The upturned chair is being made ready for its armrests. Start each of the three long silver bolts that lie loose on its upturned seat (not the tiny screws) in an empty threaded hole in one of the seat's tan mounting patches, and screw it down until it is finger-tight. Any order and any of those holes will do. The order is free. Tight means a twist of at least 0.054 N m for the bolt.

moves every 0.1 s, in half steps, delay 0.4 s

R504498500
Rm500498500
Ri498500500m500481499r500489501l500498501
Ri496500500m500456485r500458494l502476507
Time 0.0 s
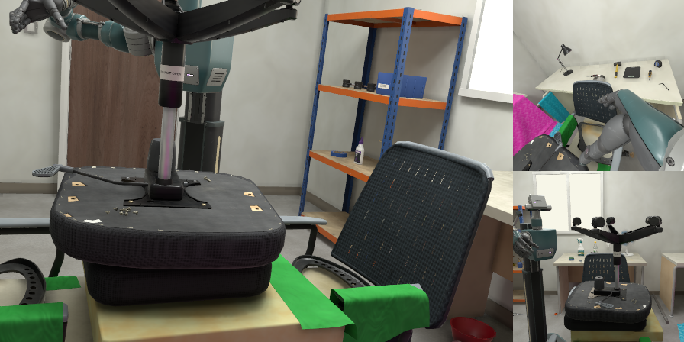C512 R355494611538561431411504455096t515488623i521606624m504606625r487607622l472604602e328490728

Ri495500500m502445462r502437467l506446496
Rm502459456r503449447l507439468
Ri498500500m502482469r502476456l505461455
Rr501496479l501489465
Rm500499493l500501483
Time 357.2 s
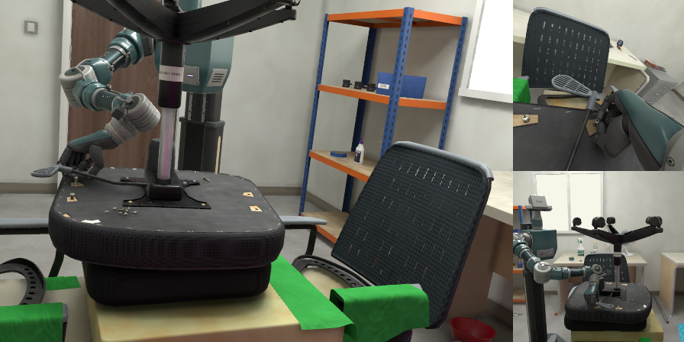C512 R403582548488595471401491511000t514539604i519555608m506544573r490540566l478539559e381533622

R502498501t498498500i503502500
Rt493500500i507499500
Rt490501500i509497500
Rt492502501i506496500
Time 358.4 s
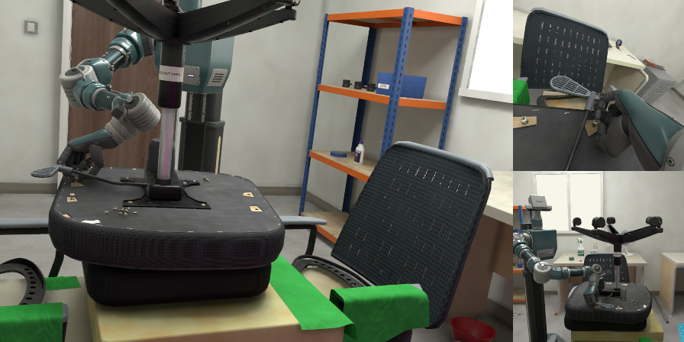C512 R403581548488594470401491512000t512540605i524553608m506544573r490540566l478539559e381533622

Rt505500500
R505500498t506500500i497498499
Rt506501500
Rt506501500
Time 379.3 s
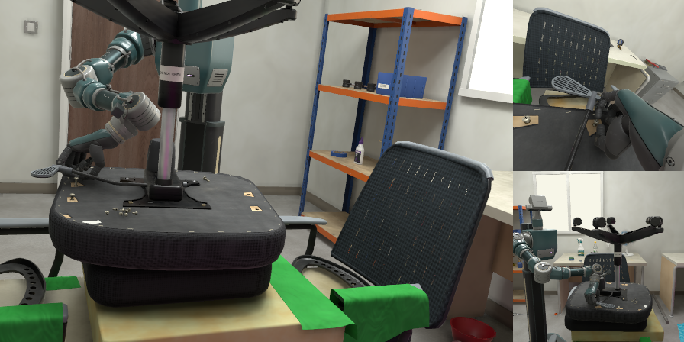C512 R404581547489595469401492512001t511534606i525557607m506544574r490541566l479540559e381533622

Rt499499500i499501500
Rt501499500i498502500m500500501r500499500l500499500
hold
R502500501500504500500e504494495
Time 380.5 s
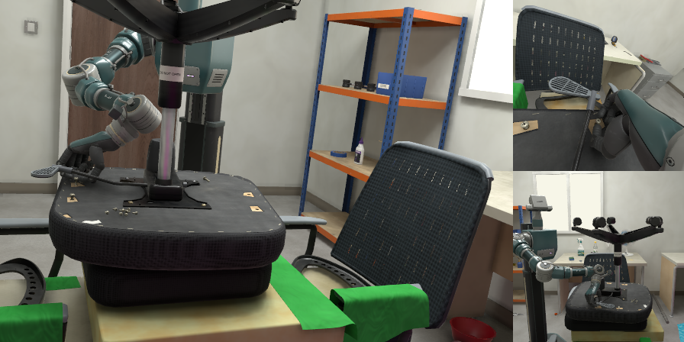C512 R404582546485594468403492521007t518532606i518563608m506543574r490540566l479539559e384531620

Rt500501501i500499500
Rt500505500i500495500
hold
Ri501495500
Rt500497500i501495500
Rt500497500i500499500
Rt500500499i500498498m500500498r500500499l500501499
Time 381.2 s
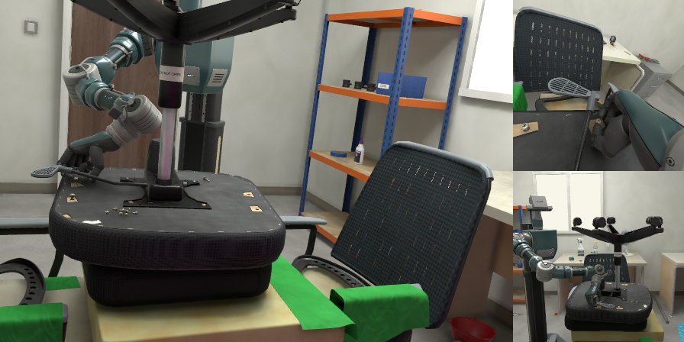C512 R404582546485594468403492521001t517535606i518559608m506543574r490540566l479539559e383531620

Rm500500497r500500497l500501498
Rt500502499i500497499m500500497l501500497
Rm500500497r500500497l501500498
Rm500500497r500501498l500501498
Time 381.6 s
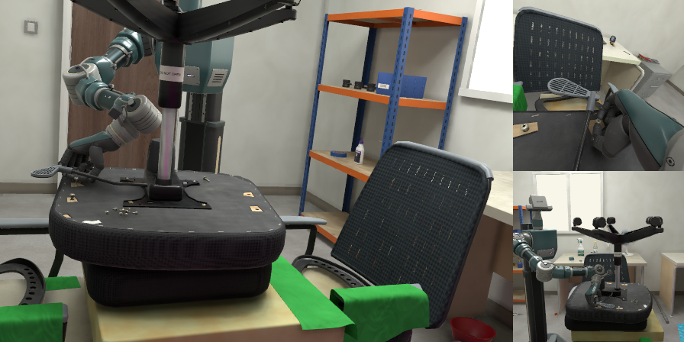C512 R404582546485594468403492521001t517534606i519557608m507544573r490540565l478539558e383531620

Rt500502500r500501498
Rm500500498
hold
hold
Ri501497498
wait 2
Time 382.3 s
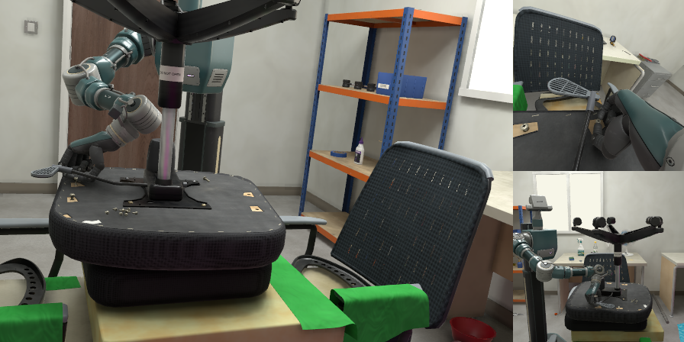C512 R404582546485594468403492521000t517535606i519556608m507544568r490541561l478540555e383531620

hold
hold
Rt501502499r500501499l501500499
hold
Rm500500499
Rr500500499
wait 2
Ri500498499m500500501r500500501l500500501
Rt500499500i500503500m500500502r500500502l500500502
Rt500498500i501505500m500500503r500500503
Rt497498500i503503500m500500503r500500503l500500502
Rt494499500i506500500m500500503l501500502
Rt491501500i508497500r500500502
Rt492502500m500500502l500500502
Rt497503500i502496500r500500502
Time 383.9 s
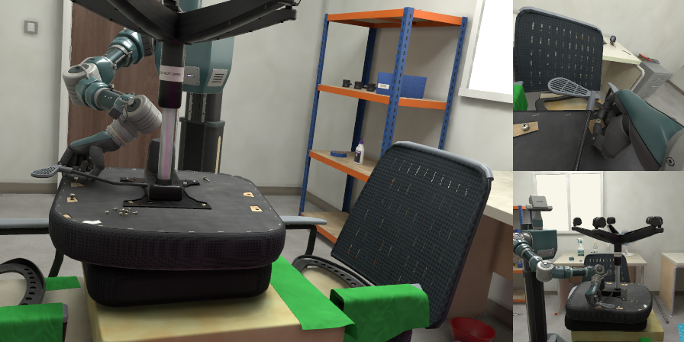C512 R404582546485594468403492521003t517534606i519560608m507544570r490541562l479540556e383531620

R501498498500500500500t502505499i499495499
R502498496t505506499i497494499m500501501
Rt505505499
Rt503502500i497497499
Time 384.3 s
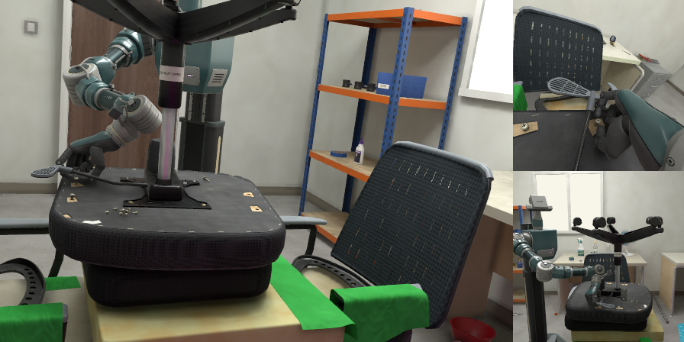C512 R404582547485594468403492522001t508534606i527557608m507544572r490541565l479540558e383532620

Rt503501499m500500501r500500501l501500501
Rt504501499i497497498
Rt505500499i497498498
Rt507500500i497498498
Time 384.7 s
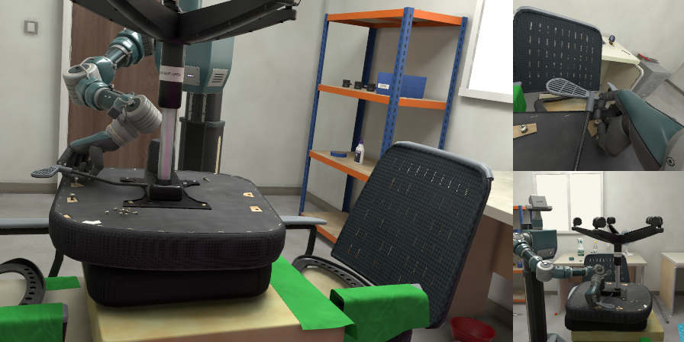C512 R403582547485594468403492522000t511539605i525554608m507544574r490541566l479540559e384531620

Ri497498498
Rt508501500
hold
Rt504498500i499501500
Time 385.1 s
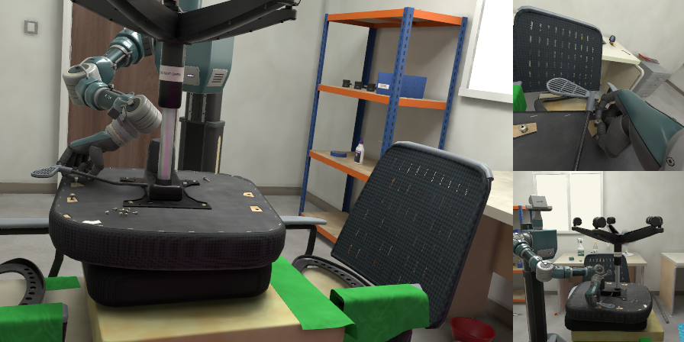C512 R403582547485594468403492522000t512538605i522555608m507544574r490541567l479540560e383532620

Rt503497500i499504500
Rt503497500i499505500
R502498501t499498500i500504500
Rt494499500i504501500
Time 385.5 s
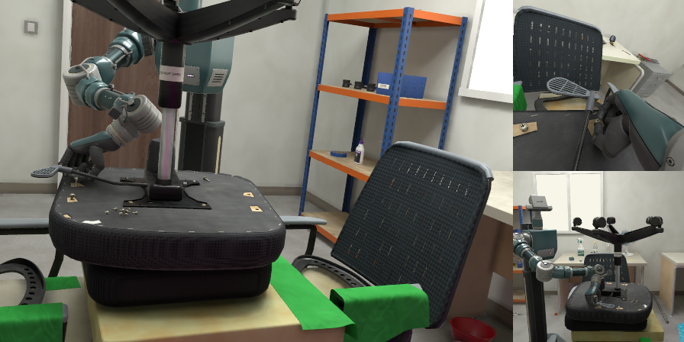C512 R404582547485594468403492522000t517536606i519556608m507544574r490541567l479540560e384531620

Rt490501500i508498500
Rt490502500i509496500
Rt494503500i505496500
Rt499504499i500495499
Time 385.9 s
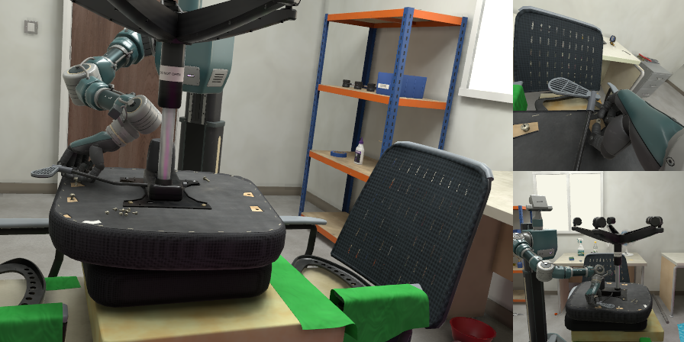C512 R404582546485594468403492522005t518533606i519561608m507544574r490541567l479540560e384531620

Rt503506499i497494499
Rt505506499i497494499
Rt504503500i497496499
hold
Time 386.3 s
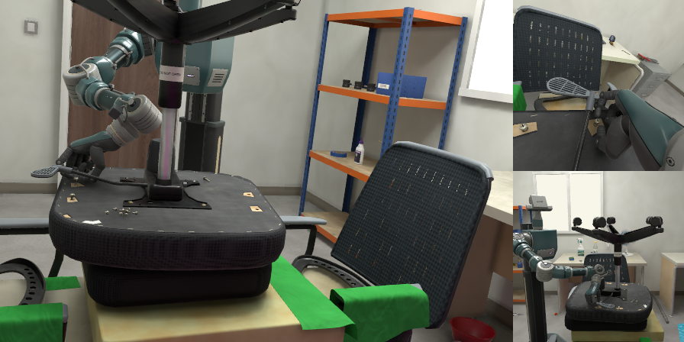C512 R404582547485594468403492522000t508535606i527556608m507544574r490541567l479540560e383532620

Rt504501499i497498498
Rt505501499i497498498
Rt506501499i497498498
Rt506501499i497498499
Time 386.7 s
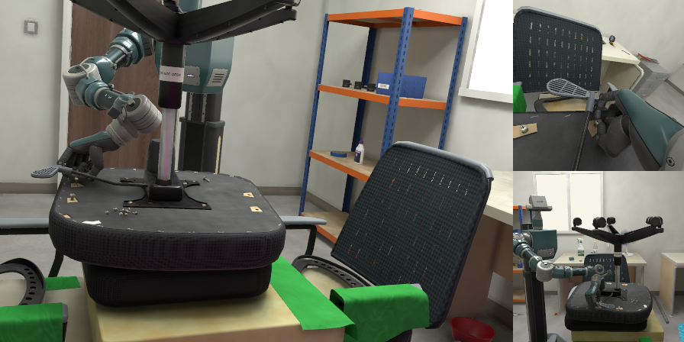C512 R403582547485594468403492522000t511539606i525553608m507544574r490541567l479540560e383531620

Rt506502499
R503500499
Rt504503499
Rt503498500i499503500
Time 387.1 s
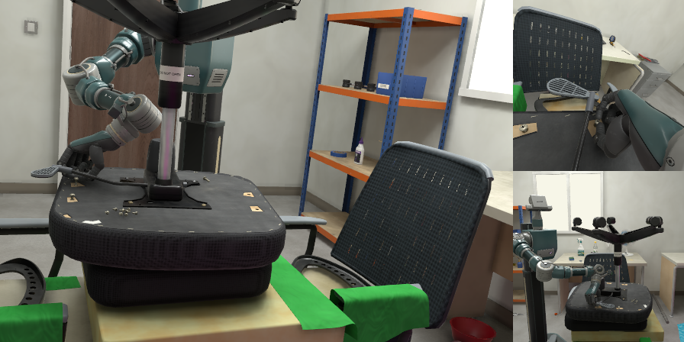C512 R403582547485594468403492522000t514537606i521555608m507544574r490541567l479540560e383531620

Rt503496500i498505500
Ri499505500
R502498501t497498500i502503500
Rt492500500i507500500
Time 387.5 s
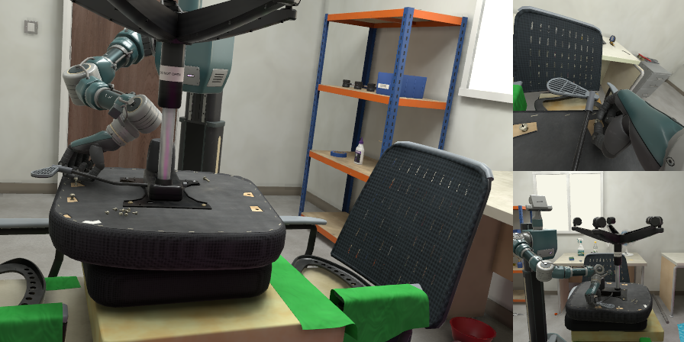C512 R404582547485594468403492522000t517536606i519556608m507544574r490541567l479540560e383531620

Rt489502500i509497500
Rt492503500i507496500
Rt497504500i502495500
Rt502505499i499494499
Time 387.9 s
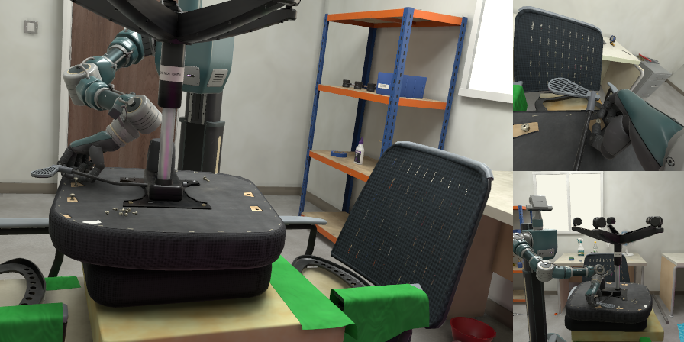C512 R404582546485594468403492522005t518533606i520561608m507544574r490541567l479540560e384531620

Rt504506499i496494499
R501500498t504504499
Rt503502500
Rt504501499i498498498
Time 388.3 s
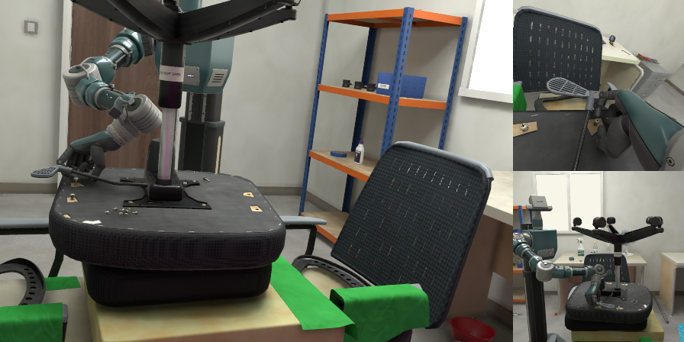C512 R404581547485594468403492522000t509536606i527556608m507544574r490541567l479540560e384531620

Rt505501499i498498498
Rt505500499i497498498
Rt506501499i497498498
Rt506501499i497498498
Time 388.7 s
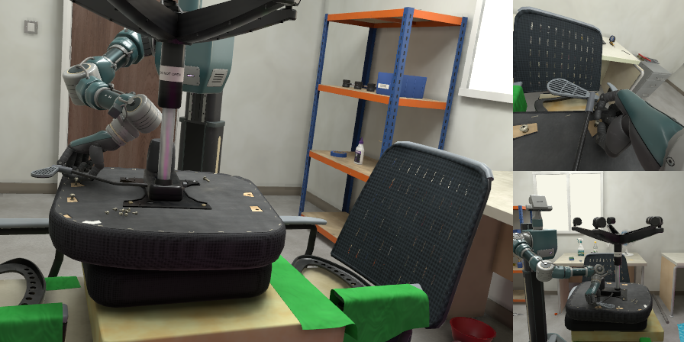C512 R404581547485594468403492522000t511539606i524554608m507544574r490541567l479540560e383531620

Rt506502499i498497499
hold
Rt503498500i499502501
Rt503497500i499505500
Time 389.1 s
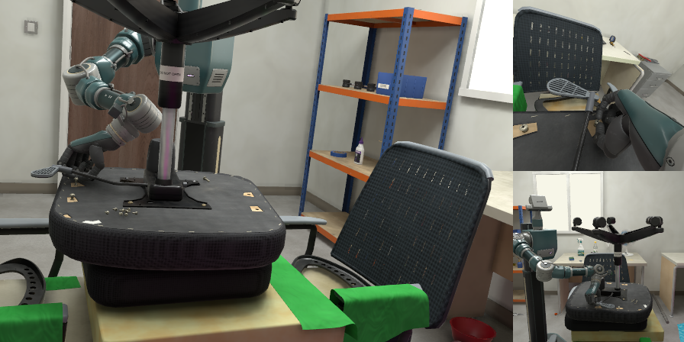C512 R404581547485594468403492522000t515537605i521555607m507544574r490541567l479540560e383531620

Rt502497500i499505500
Rt498498500i501504500
Rt493499500i505501500
Rt490501500i509498500
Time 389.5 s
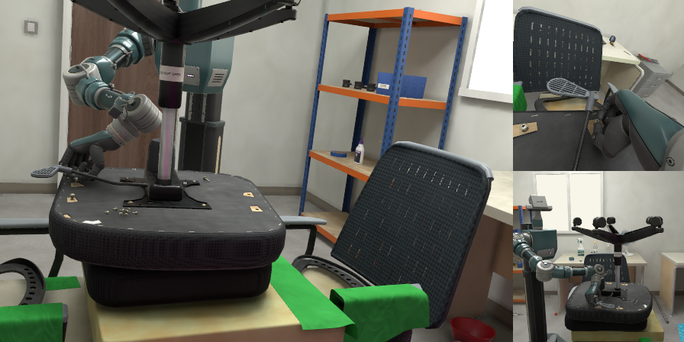C512 R404581547485594468403492522001t519535606i519557608m507544574r490541567l479540560e384531620

R501498503t490502500i508496500
Rt495503500i504495500
Rt500505500i499494499
Rt504506499i497494499
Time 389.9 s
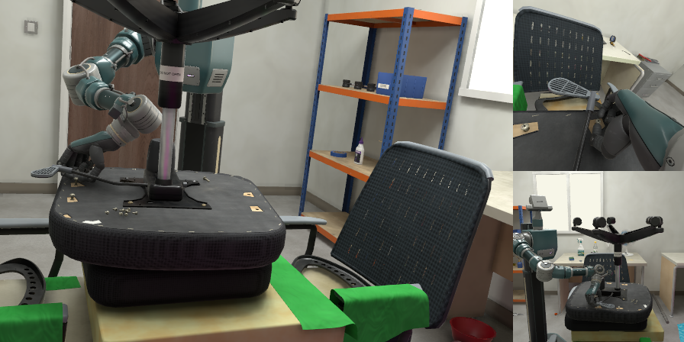C512 R404582546485594468403492522004t513533606i523560608m507544574r490541567l479540560e384531620

Rt505505500i497495499
hold
Ri498498499
Rt504501499i497498498
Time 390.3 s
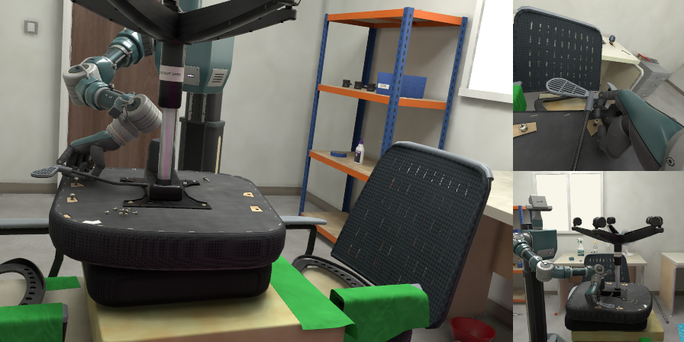C512 R404581547485594468403492522000t509537606i526554607m507544574r490541567l479540560e383531620

Rt505500498i497498498
Rt506500498i497498498
Rt506501499i497498499
Rt506502499i497498499
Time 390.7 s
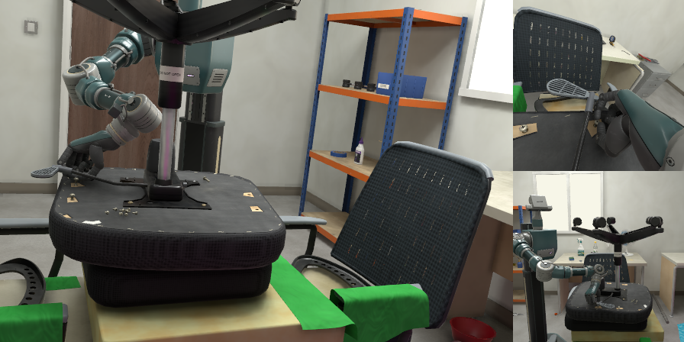C512 R403581547485594468403492522000t511539606i525553608m507544574r490541567l479540560e383531620

hold
Rt504499501i499501501
Rt503498500i499504501
Rt502497500i499506501
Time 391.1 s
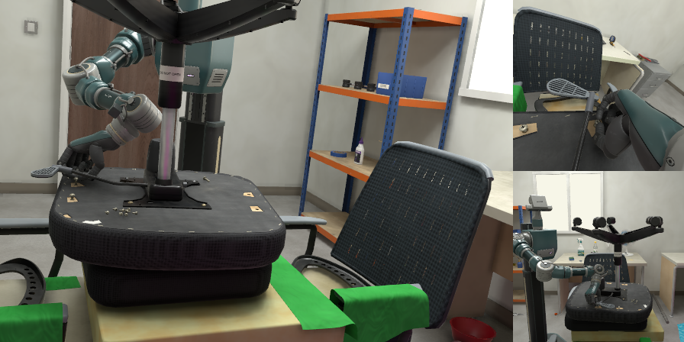C512 R404581547485594468403492522000t515537605i521555607m507544574r490541567l479540560e383531620

Rt500497500i500504500
Rt496498500i504502500
Rt492500500i508499499
Rt490502500i509497500
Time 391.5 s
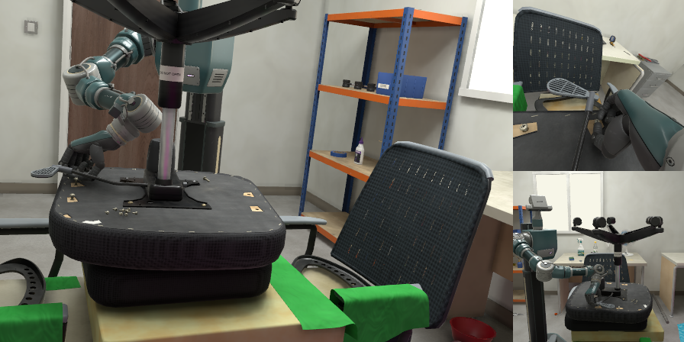C512 R404581546485594468403492522001t519535606i519558608m507544574r490541567l479540560e384531620

Rt492503500i505496500
Rt498504500i501495500
Rt503506499i498494498
Rt505506499i497494498
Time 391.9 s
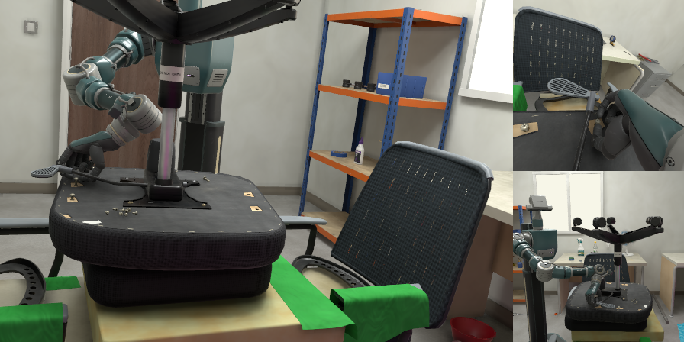C512 R404581546485594468403492522004t513533606i524560608m507544574r490541567l479540560e384531620

Ri497496499
Rt503502500
hold
hold
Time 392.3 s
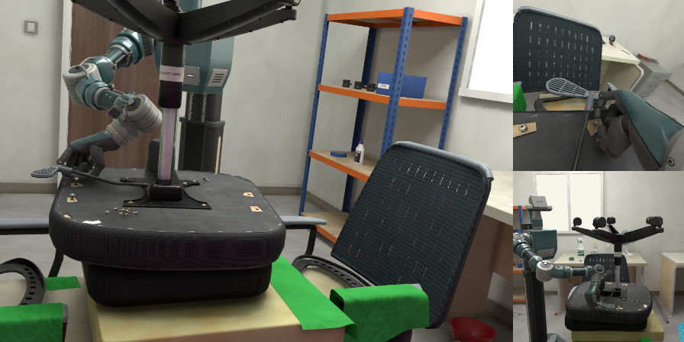C512 R404582547485594468403492522000t510538605i526554607m507544574r490541567l479540560e383531620

Rt503500499i498498498
Rt504500499
Ri498498499
Ri498498499
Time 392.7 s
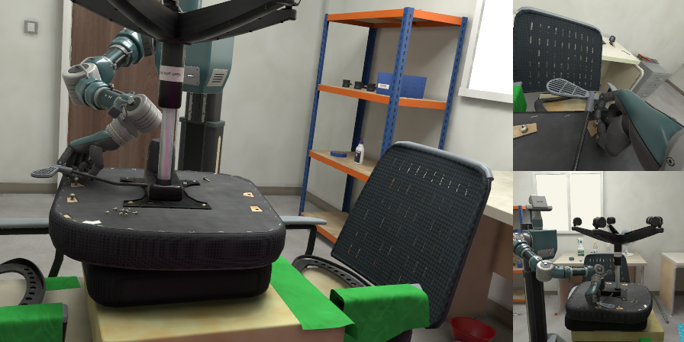C512 R403581547485594468403492522000t511540606i525553608m507544574r490541567l479540560e383531620

hold
Rt501497501i500502501
Rt500496501i502505501
Rt499496500
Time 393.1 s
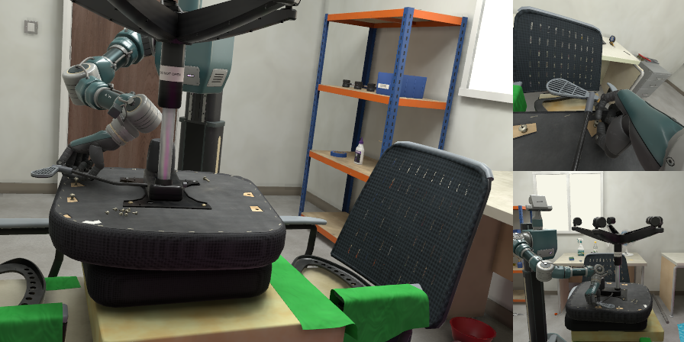C512 R403581547485594468403492522000t512538605i523554607m507544574r490541567l479540560e383531620

Rt498498500i503503500
Rt497499500i504500500
Rt496500500i504498500
R501498503t496501500
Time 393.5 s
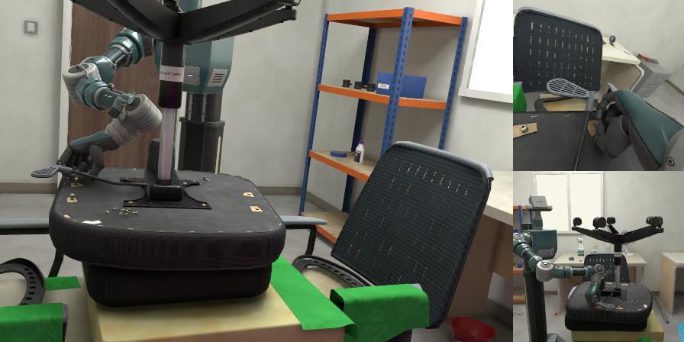C512 R404581546485594468403492522000t512535606i523557608m507544574r490541567l479540560e384531620

Rt499502500i500497500
Rt502505499i498496499
Rt505506499i496494499
Rt505505499
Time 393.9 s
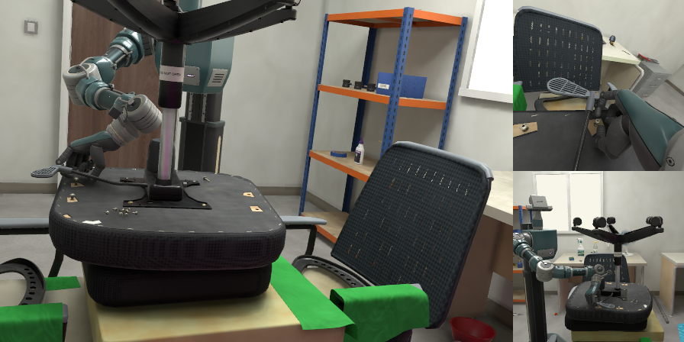C512 R404582547485594468403492522002t509534606i527557608m507544574r490541567l479540560e383532620

hold
hold
hold
Rt503501500
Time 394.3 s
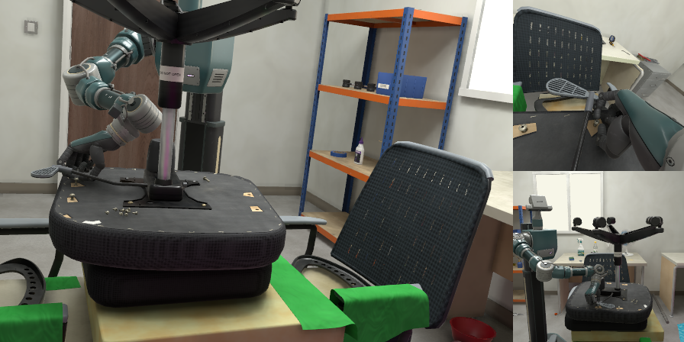C512 R403581547485594468403492522000t511539605i525553608m507544574r490541567l479540560e383531620

Ri498497498
hold
Ri498498498
Rt503501499
Rt501497500i500501500
Rt499496500i502503500
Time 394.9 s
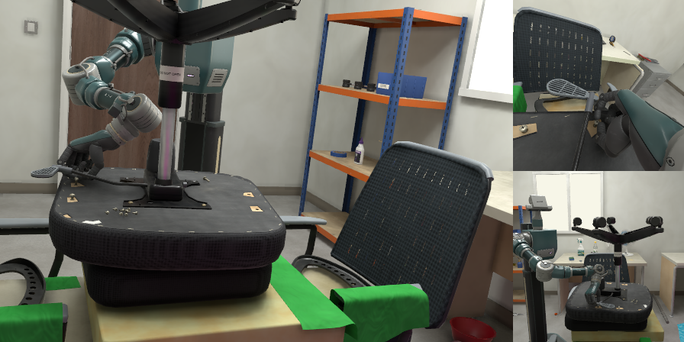C512 R403581547485594468403492522000t512539606i524554608m507544574r490541567l479540560e383531620

Rt498495501i503505501
Ri503503500
Rt497499500
R501496503i502499500
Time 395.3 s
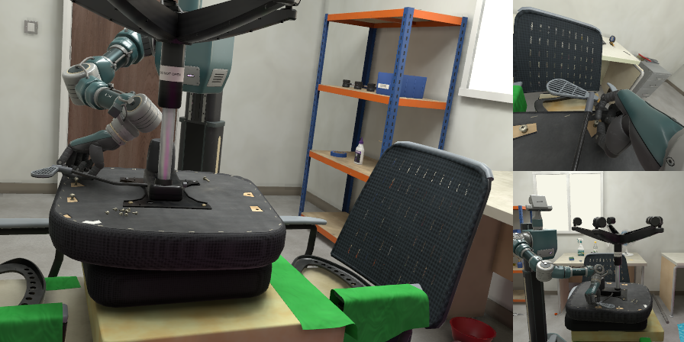C512 R404581547485594468403492522000t512537605i524555607m507544574r490541567l479540560e383531620

Rt497501500
Rt499501500i501498500
Rt502503500i499497500
Rt504505499i497495499
